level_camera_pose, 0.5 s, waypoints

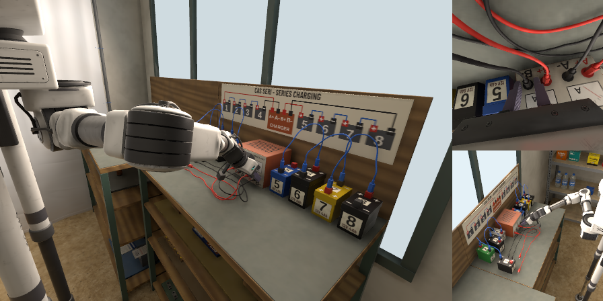R 123 360 727, 54 71 44, -63 0 78, 25. Base. Camera 410, 1 33 94, 100 -4 0
R531590432554571544437500578025 B500500500

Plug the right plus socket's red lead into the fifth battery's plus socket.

R521575425557582509484500599022
